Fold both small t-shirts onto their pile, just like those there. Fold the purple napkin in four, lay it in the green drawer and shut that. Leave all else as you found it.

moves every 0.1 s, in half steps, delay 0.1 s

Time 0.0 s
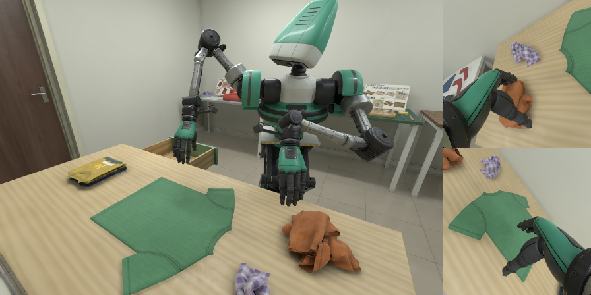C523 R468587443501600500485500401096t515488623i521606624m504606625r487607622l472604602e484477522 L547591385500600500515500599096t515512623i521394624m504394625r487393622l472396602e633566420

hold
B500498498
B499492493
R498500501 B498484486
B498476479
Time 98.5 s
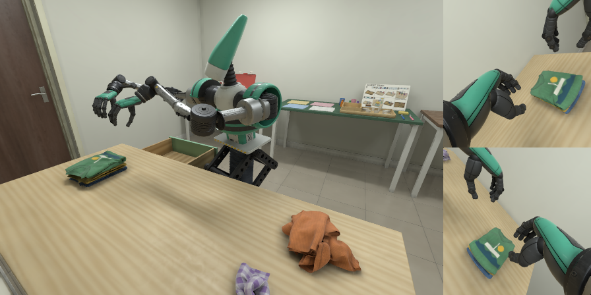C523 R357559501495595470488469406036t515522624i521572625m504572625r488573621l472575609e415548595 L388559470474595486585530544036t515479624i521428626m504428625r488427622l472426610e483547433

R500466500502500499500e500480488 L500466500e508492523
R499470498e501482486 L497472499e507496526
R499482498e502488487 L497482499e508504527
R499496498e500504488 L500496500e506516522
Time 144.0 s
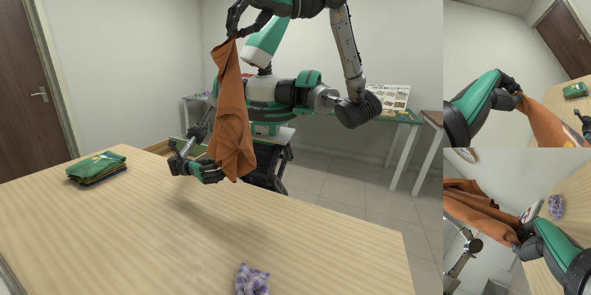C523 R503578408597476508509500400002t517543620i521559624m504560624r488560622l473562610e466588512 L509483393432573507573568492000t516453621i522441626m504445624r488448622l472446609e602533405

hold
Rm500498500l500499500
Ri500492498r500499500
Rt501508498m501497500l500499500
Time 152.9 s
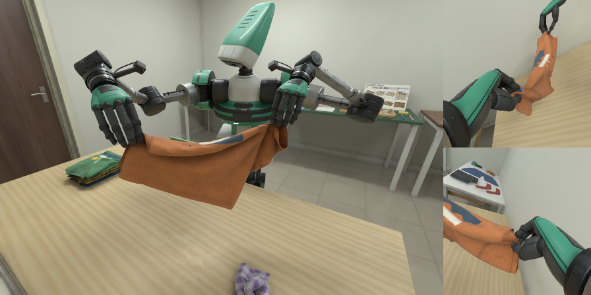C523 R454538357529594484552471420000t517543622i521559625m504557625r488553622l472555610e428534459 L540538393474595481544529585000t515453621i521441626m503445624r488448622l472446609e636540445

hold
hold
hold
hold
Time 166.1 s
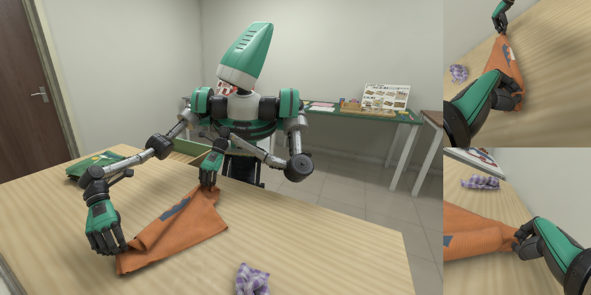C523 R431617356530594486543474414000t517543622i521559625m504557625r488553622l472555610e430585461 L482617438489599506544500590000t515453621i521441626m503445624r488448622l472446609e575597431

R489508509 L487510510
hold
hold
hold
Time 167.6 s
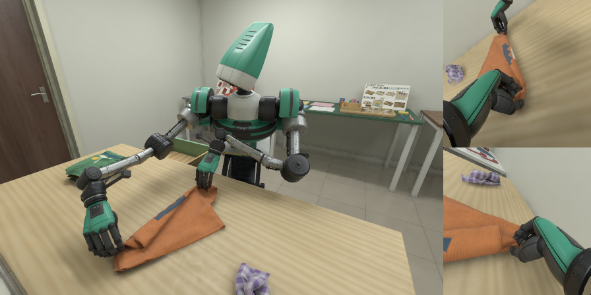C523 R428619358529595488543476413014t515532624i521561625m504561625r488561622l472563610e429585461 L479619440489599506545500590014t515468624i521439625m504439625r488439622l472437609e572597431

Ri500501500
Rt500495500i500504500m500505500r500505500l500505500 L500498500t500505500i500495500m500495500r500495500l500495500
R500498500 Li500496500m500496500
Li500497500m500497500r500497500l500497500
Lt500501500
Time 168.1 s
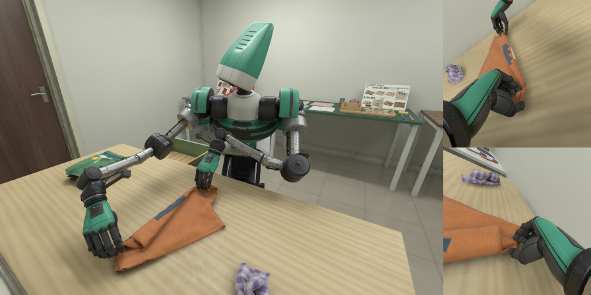C523 R428619358529595488543476413024t515527624i521566625m504566625r488567622l472568610e429585461 L479619440489599506545500590024t515473624i521434626m504434625r487433622l472431609e572597431

Rt500496500i500505500m500504500r500504500l500504500 Lt500504500i500496500m500496500r500496500l500496500
R500498500 Lm500496500
L501498502
Ri500501500
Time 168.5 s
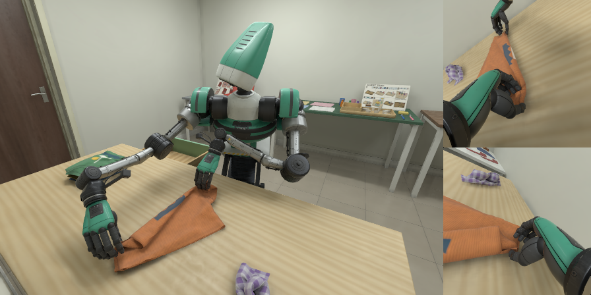C523 R428619358529595488543476413033t515523624i521571625m504571625r488571622l472573610e429585461 L479619440489599506545500590032t515477624i521430626m504430625r487429622l472427609e572597431

R501492502 L500490500i500499500
R501482502 L500476500
R500476500 L500462500
R500470500 L500456500
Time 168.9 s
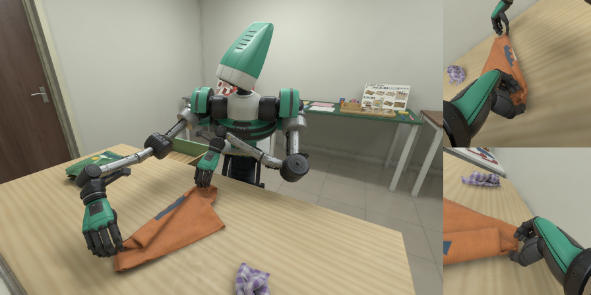C523 R428617358529595488544476413034t515523624i521571625m504571625r488572622l472573610e429585461 L479616440489599506544499590034t515477624i521429626m504429625r487428622l472427609e571597431

R500468500 L500458500499504498500e486478487
R500466500 L500466500499508498500e494472481
R500470500500502500500 L503474496499514498500e507468475
R503474501501504502500 L506482490497524499500e523468476
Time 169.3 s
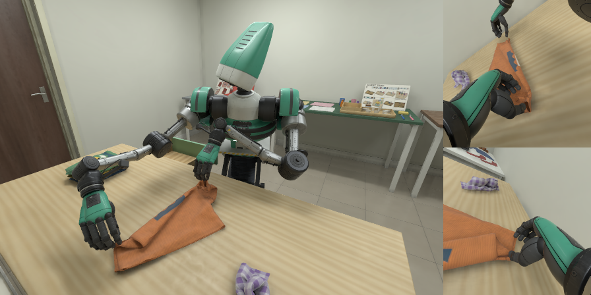C523 R427610358528595488543476413034t515523624i521571625m504571625r488572622l472573610e428583461 L479608440490599506548500588034t515477624i521429626m504429625r487428622l472427609e569592428

R503478498502508503500 L512484480496532497500
R505480497502514508500 L519484473496534497500
R506482494503516510500 L523484464497534499500
R507484492503518510500 L527486455497536499500
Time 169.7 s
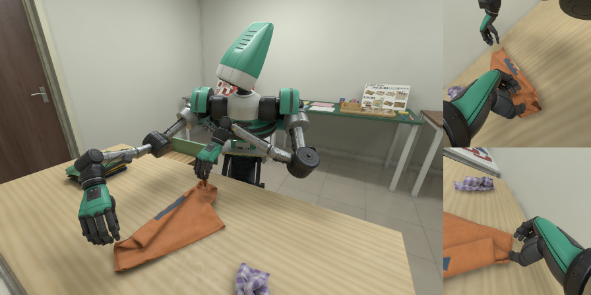C523 R428606357523596487537479410034t515523624i521571625m504571625r488572622l472573610e427583463 L482604435493600505567501574034t515477624i521429626m504429625r487428622l472427609e576587424

R508486489505518509500 L535488444496536497500e565492498
R510488485506518510500 L540490436496534497500
R514486483503518510500 L543492430498534497500
R514488483503518510500 L547494425498534497500
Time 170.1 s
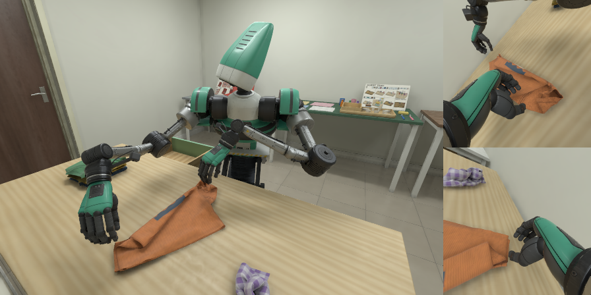C523 R429603354515598488526484405034t515523624i521571625m504571625r488572622l472573610e427583462 L490602422496600504584501554034t515477624i521429626m504429625r487428622l472427609e590584423

R513492481503516510500 L550494421497532499500
R512492480503514510500 L550496421497530499500
R513494481502514508500 L550496421497528499500
R513496481502514508500 L546498423497526499500
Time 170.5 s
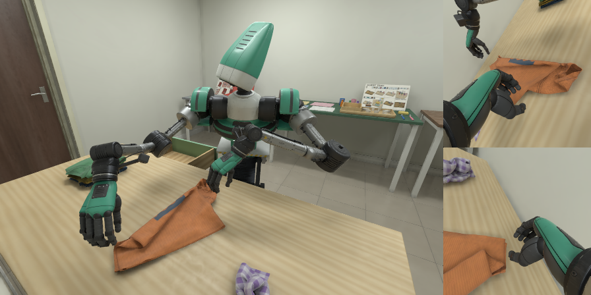C523 R432601350506599489515488402034t515523624i521571625m504571625r488572622l472573610e429581460 L500601405499600503595500532034t515477624i521429626m504429625r487428622l472427609e602580424

R512498484504512507500 L543498430497524499500
R510496485503510505500 L541498438496520497500
R508498489500508504500 L530500456497514499500
L512500480
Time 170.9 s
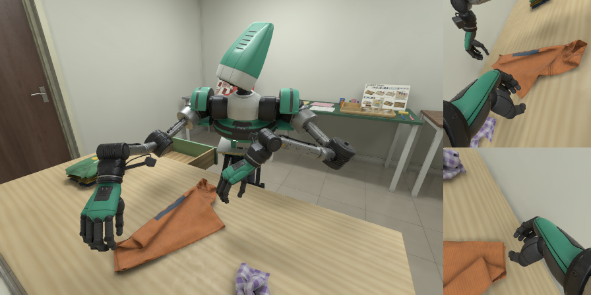C523 R434601347501600491507491401034t515523624i521571625m504571625r488572622l472573610e431580456 L510601391500600501599500516034t515477624i521429626m504429625r487428622l472427609e606578424

hold
L498498501499500498500
L501500502
hold
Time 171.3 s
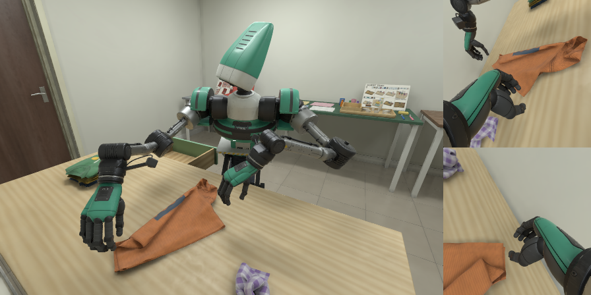C523 R434601347500600490506490401034t515523624i521571625m504571625r488572622l472573610e432579456 L510600389500600500599500514034t515477624i521429626m504429625r487428622l472427609e606577424

hold
R500506500502498499500 L495504498500506500500
R500512500503496501500 L489510497500512500500
R500514500503492501500 L484516495501516502500
R500516500503492501500 L483518494501518502500
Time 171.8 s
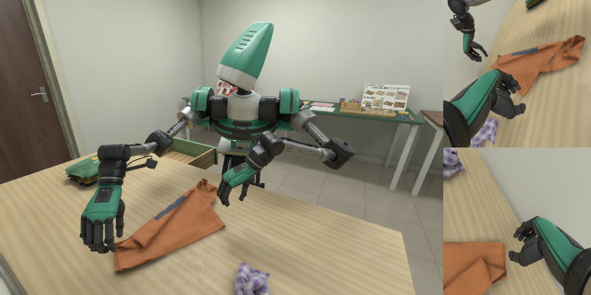C523 R434602347500600491508491401034t515523624i521571625m504571625r488572622l472573610e432579456 L509602389500600500599500510034t515477624i521429626m504429625r487428622l472427609e605578424

R500520500503492501500 L480520493499520503500
R501522502503490501500 L477520492499522503500
R501522502504490500500 L477522492499524503500
R500522500504492500500i500499500 L477522492500524500500
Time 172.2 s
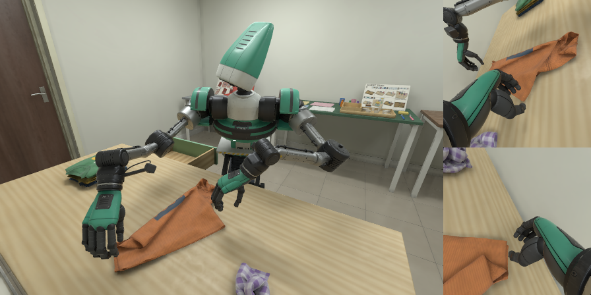C523 R434606347500600493514493401034t515523624i521571625m504571625r488572622l472573610e433579455 L505606387499600501600501495034t515477624i521429626m504429625r487428622l472427609e599579423

R500522500503490501500 L477522492500524500500
R500522500503490501500 L477522492499524503500
R500520500503492501500 L480520493499522503500
R502518499503492501500 L483518494500520500500
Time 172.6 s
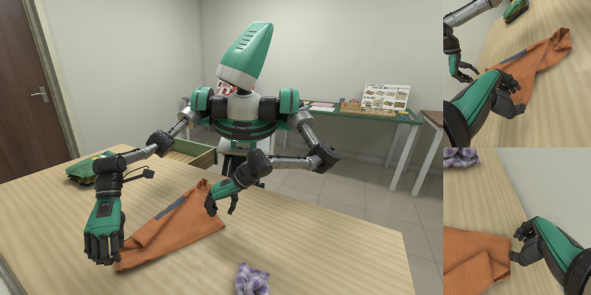C523 R434611347500600496522496402033t515523624i521571625m504571625r488572622l472573610e434579454 L500611385498600501597502477034t515477624i521429626m504429625r487428622l472427609e591580421

R501516502503494501500 L485514494500516500500
R501512502502496499500 L486512496499514503500
R500506500502496499500
R500500500500498500500 L497502499500502500500
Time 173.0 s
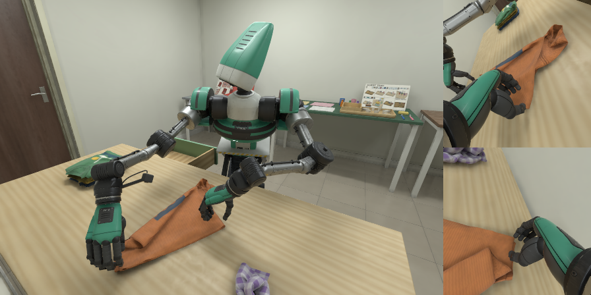C523 R434615347500600498526498403033t515523624i521571625m504571625r488572622l472573610e436578453 L496615384497600502593503464034t515477624i521429626m504429625r487428622l472427609e585580420

hold
hold
R500504500 L502504499501502502500
R501508502500498500500 L503510498t500499500i500501500r500501500
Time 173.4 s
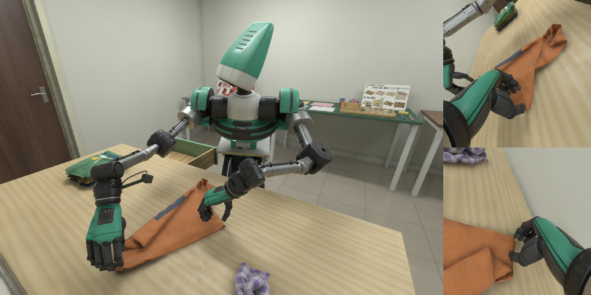C523 R434615347500600498527498404033t515523624i521571625m504571625r488572622l472573610e436578453 L496615384498600502593503463034t515477624i521429626m504429625r487428622l472427609e584580420

R503512501500496500500 L504514500501504502500
R503514501500496500500 L503516498500506504500l500501500
R504514503500496500500 L503518498500506504500m500501500
R502514503497496499500 L503516498502504503500
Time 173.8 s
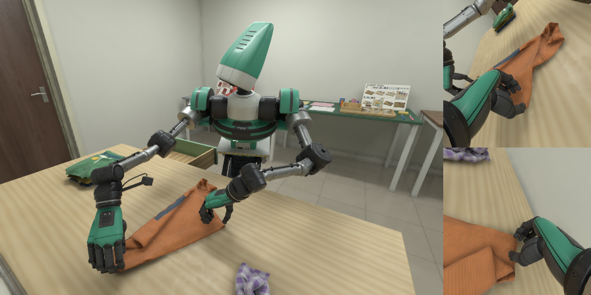C523 R435618347501600498529498404033t515523624i521571625m504571625r488572622l472573610e436579452 L497618384495600503592505460032t515477624i521430626m504429625r487429622l472427609e584581421

R501512502497496499500 L503514498502504503500
R501510502 L504512500501504502500
R502504499 L503508501
hold
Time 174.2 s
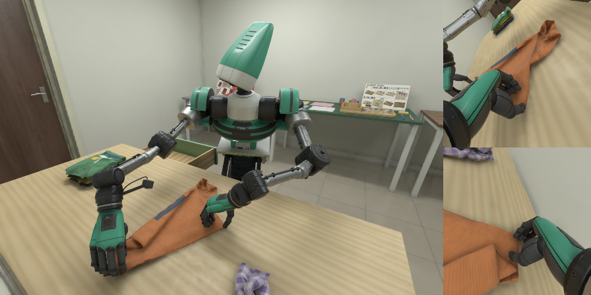C523 R435621347501600497532497405033t515523624i521571625m504571625r488572622l472573610e436580453 L498622383493600504590508457032t515476624i521430626m504430625r487429622l472427609e584583422

R500500500
Rt501500500
hold
L500502500t501501501
Rt500501500m500499500r500495500l500496500 Lt501500500i500501500r500504500l500504500
Rt501508499i500497500m500498500r500494500l500494500 L498502501t501494499i500505499m500502499r500507500l500506500
R500502500t501514497i500493499m500496499 L497504502t501487497i500508498m500504499l500506500
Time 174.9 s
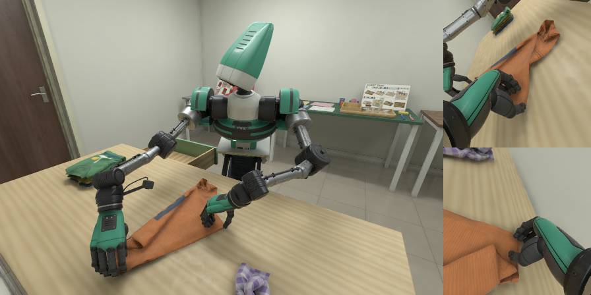C523 R435621347501600497532497405033t515523624i521571625m504571625r488570622l472572610e437580453 L498622383493600504590507457031t515476624i521430626m504430625r487430622l472428609e583583422

Rt501517496i500491498m500495498r500497500 L495504503t501484496i500509498m500505499
Rt501513496i500492498m500495498r500497500l500497500 L495502503t501487497r500502500
Rm500496499r500497500 Li500505499m500504499r500502500l501502500
R501500502t500504499i500497500m500497500r500497500l500497500 L498500501t500496499i499504499r500503500l501503500
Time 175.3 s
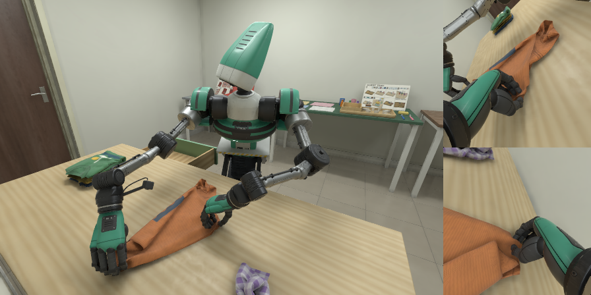C523 R435621347501600497531497405010t516539621i521562624m504565624r488565622l472567610e437580453 L497622384494600504590508457009t516461621i521439624m504435624r487436622l472434609e583583422

Rt500503500i500497500 L497500502t500497499i499504499m500504500r500503500l500504500
R500500500t500504499i500496499m500497500r500498500l500498500 Lt500497499r500503500
Rt501505499i500496499r500497500l500497500 L497498502t501497499i500503500l500502500
Ri500496499m500497500 L497498502t501496499i500504500m500502500r500502500l500502500
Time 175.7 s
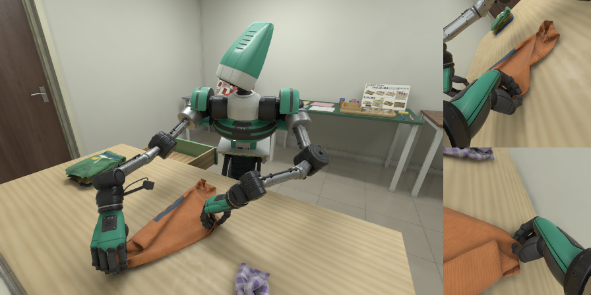C523 R435621347501600497531497405005t516541621i521560624m504562624r488561622l472564610e436580453 L496622384493600504590508457003t516458620i520442623m504439624r488440622l472438609e582583422

Rt501505499i500496499r500498500 Lm500502500r500502500
Rt500506498i500495499m500497500r500498500l500498500 Lt501495499i500505499m500503500r500502500l500502500
Lt501494499r500502500l500502500
Rt500507498i500494499m500497499r500498500l501498500 Li500505498m500503499r500502500l500502500
Rm500497499 Lt501493498i500506498m500503499r500502500l500502500
Rt501508498m500496499l500498500 Lt501493497i500507498r500502500l500502500
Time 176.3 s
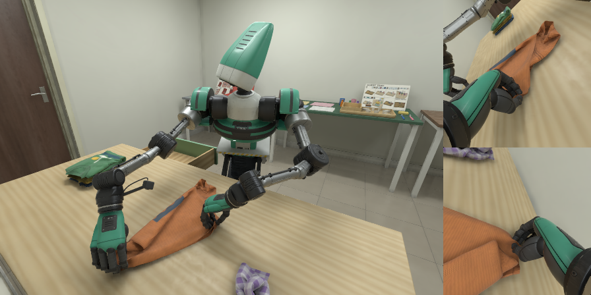C523 R435621347501600497531497405003t516542621i521559624m504560624r488557622l472559610e437580453 L496622384493600504590508457000t516457621i521443624m504442624r488444622l472442609e582583422

Rt501508497i499493498r500499500
Rm501496499r500498500 Lt501492497m500503499r500501500
Rt501509497m501496499l500499500
Lr500501500l500501500
Ri500492498m500496499 Li499508497
R498496501m500495498r500499500l500499500 L499496503
R497488504503498501500t501510496 L497486506499500498500e504490495
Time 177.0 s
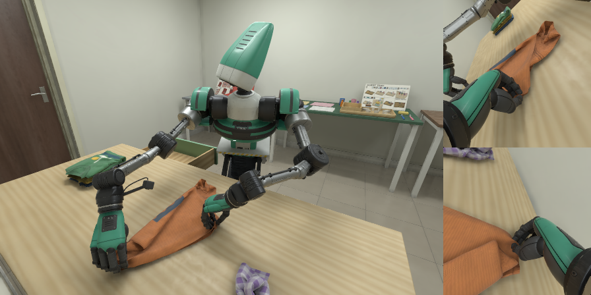C523 R435621347501600497532497405002t516542622i521558625m504559625r488555622l472557610e437580453 L496622384493600504590508457000t516457622i521443625m504443624r487446622l472445609e582583422

R495478507i499492497m500495498r500499500l500498500 L494476510498500497500
R495470507500498500500r500499500 L493468513497500495500i500508498
R493470508502496499500i499491497 L493464516497500495500
R493468508503496501500 L493462516497500495500t501491497r500501500
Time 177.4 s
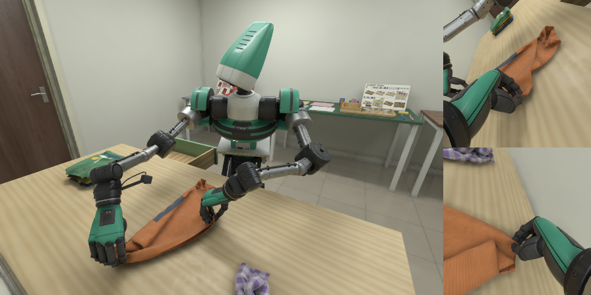C523 R434616348501600498533498406002t516541622i521558625m504558625r488553622l472555610e435579453 L494617386496600502590504457000t516458622i521443625m504444624r488447622l472445609e583581421

R495470507 L493468513497500495500m501503500l500501500
R495474507503498501500t501511496 L494472510497500495500
R496482505 L496480509t501490496i499508497m500503499r500501500
Li499509497m500503499l501501500
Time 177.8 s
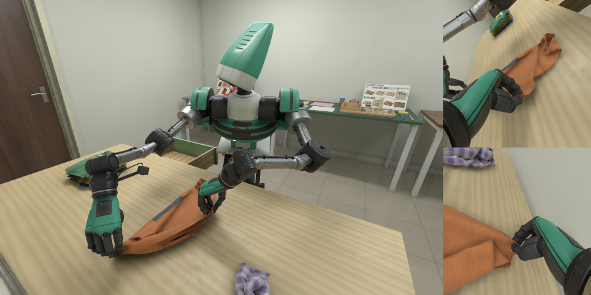C523 R433611350500600500535500406002t516541622i520558625m504558625r488553622l472555610e434577453 L493610389500600500590500457000t516458622i521444625m504444625r487447622l472446609e582578419

R501498502 Lr500501500
hold
Lt501489496m500503499
Lr500501500l500501500
Rr500499500 L497490504
R500498500 L493478508m500503499
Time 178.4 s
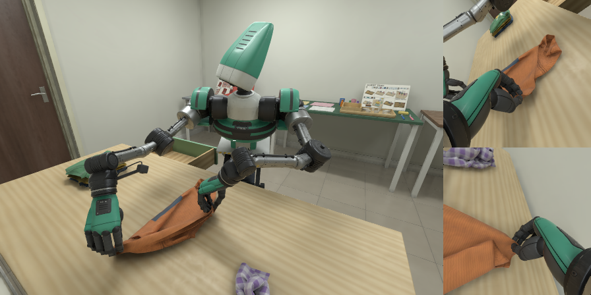C523 R433610350500600501535501406002t516541622i520558625m504558625r488553622l472555610e434577453 L493610389500600500590500457000t516458622i520444625m504445625r487448622l473446609e582578419

R498496501 L489466513500498500500i500510497
R497496504 L486460517500496500500
R497496504 L483458519500496500500m500504498r500501500
R497496504 L478456522500496500500t501488495l500501500
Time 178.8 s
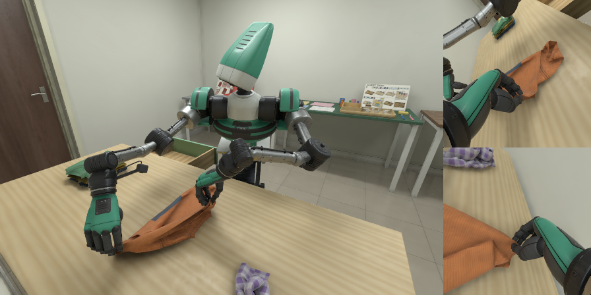C523 R432610351500600501535501406002t516541622i520558625m504558625r488552622l472555610e433576453 L491603392500600500591500459000t516458622i521444626m504446625r487449622l473447609e581576418

R497494504 L474454524500496500500i499509496
R497496504 L473454525500496500500t501488496e483476494
R497496504 L468456525500496500500e480474493
R497494504 L465460527499496498500
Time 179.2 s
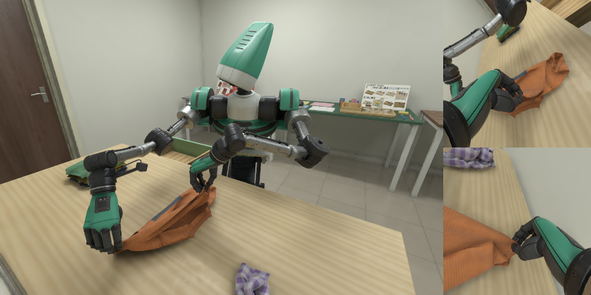C523 R432609351500600501535501406002t516541622i520558625m504558625r488552622l472555610e433577454 L486594396500600500592500461000t516457622i521444625m504446624r487450622l473448609e578572417

R497496504 L461462529501496497500
R497494504 L455460530501496497500
R496496505 L451464532498496497500
R496494505 L450470533497496495500
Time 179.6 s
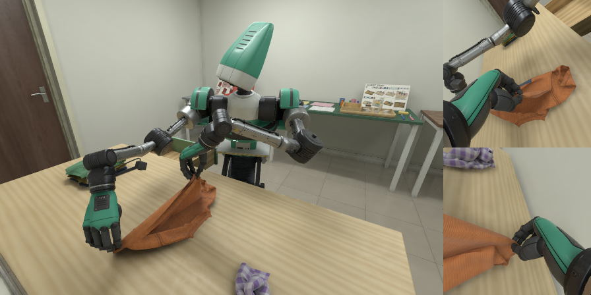C523 R431608352500600501535501406002t516541622i520558625m504558625r488552622l472555610e432577454 L477585402502600501593498464000t515456623i521444626m504446624r487450622l473448609e570566416

R497494504 L450478533
R499494503 L451488532498498497500
R497496504 L456498532498496497500e464478506
R497496504 L458504531498496497500e472472504
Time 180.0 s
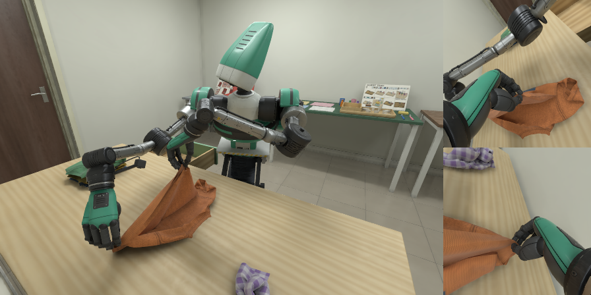C523 R431607353500600501535501406002t516541622i520558625m504558625r488552622l472555610e432577455 L466580409505600499594495466000t515456623i521444626m504446624r487450622l473448609e560561418

R497496504e491496505 L461506529498498497500e475470505
R497496502 L465510527498498497500e476472507
R497494502 L469512522499496498500e481474506
L472516520499498498500e482476505
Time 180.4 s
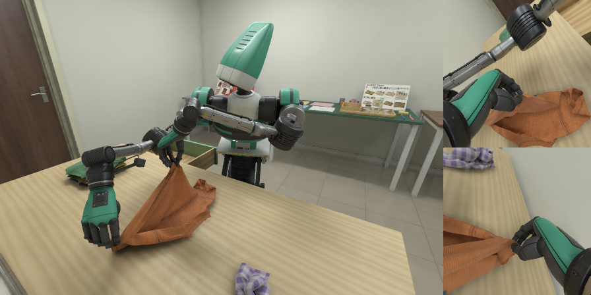C523 R430606353500600501535501406002t516541622i520558625m504558625r488552622l472555610e430576455 L458582415509600498594491468000t515456623i521444626m504446624r487450622l473448609e554555419

R501498502t500510496i500492497r500501500l500501500 L480512513e489482504
Rt500503499i500496498m500499499r500504500l500504500
Rt499494501i500501499m500502500r500508500l501506499
Rt499492502i500503500m500503500r500508500l500506499
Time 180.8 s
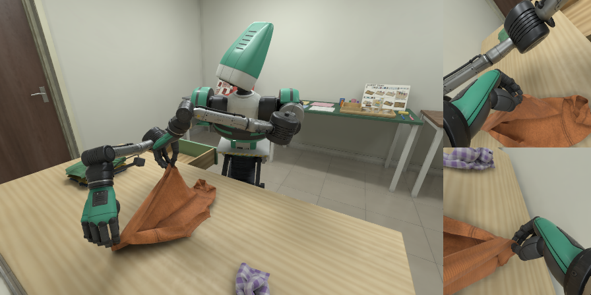C523 R430606353500600501535501406002t516541623i521558625m504558625r488554622l472556610e430576456 L453584418510599498595490469000t515456623i521444626m504446624r487450622l473448609e551551420

Rt499492502m500503501l500505500 L501498502500498500500
hold
Rt500494500i500505500m500505500r500505500l500507500
Rt500494500i500507500m500507500r500507500l500507500
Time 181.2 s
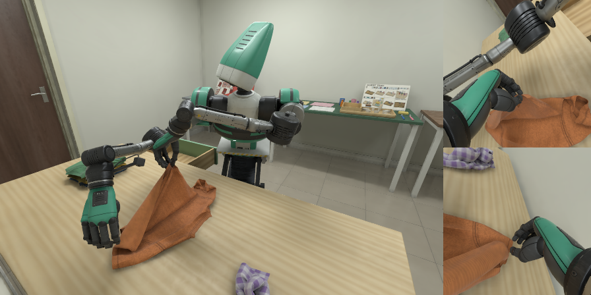C523 R430606353500600501535501406014t515532625i521561625m504561626r488561622l472563609e430576456 L453584418510599498595490470000t515456623i521444626m504446624r487450622l473448609e551551420

hold
hold
hold
hold
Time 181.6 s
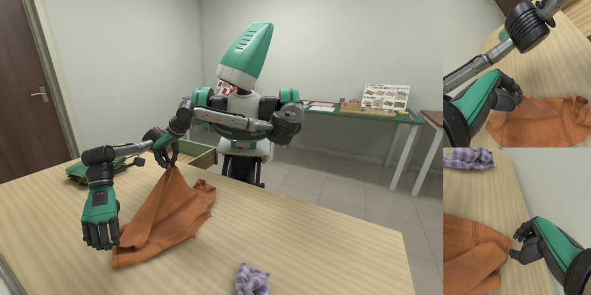C523 R430606353500600501535501406026t515527625i521568625m504568626r488568622l472570609e430576456 L453584418510599498595490470000t515456623i521444626m504446624r487450622l473448609e551551420

Rt500495500i500504500m500504500r500504500l500505500
Rt500493500i500506500m500506500r500507500l500507500
hold
Ri500503500r500503500
